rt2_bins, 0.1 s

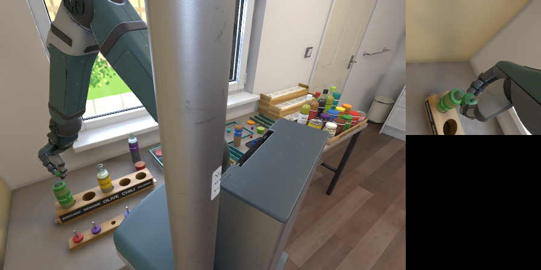R 565 155 1026, -1 0 -100, 96 26 -1, 23, tips 15 27 125, 21 65 126, 3 66 126. Base. Camera -153 281 1518, 51 -68 -53, -79 -61 2

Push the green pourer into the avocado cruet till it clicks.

0 135 131 129 128 128 128 233 128 128 128 128 128 128 128 128 128 128 128 128
